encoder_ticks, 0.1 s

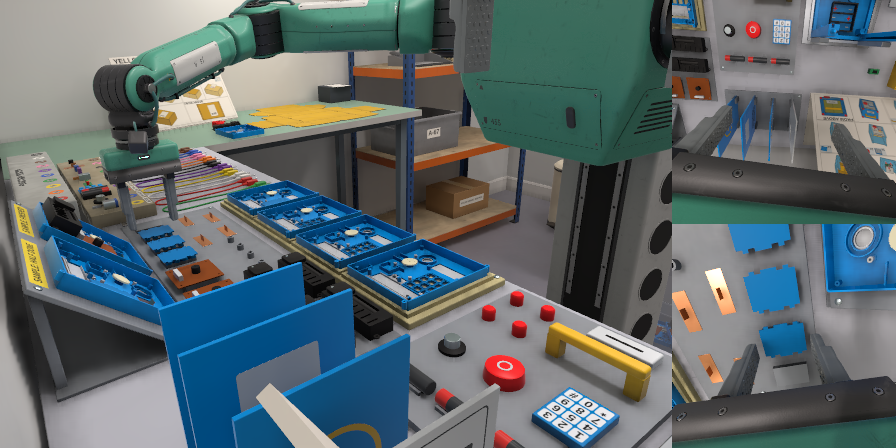R joints 92 41 -104 80 -86 78 -57, 682 -288 32, 0 0 -100, 99 10 0, 57. L joints 115 61 -94 101 -74 105 -138, 545 365 293, 0 0 -100, 0 100 0, 110. Torso joints 561. Camera 755 533 307, -42 -83 -37, -88 47 -5
3095,2517,869,2964,1065,2937,1397,57,3362,2738,975,3197,1205,3243,478,110,561

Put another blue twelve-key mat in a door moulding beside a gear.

3086,2514,856,2961,1062,2918,1392,57,3360,2739,974,3199,1203,3240,478,110,564
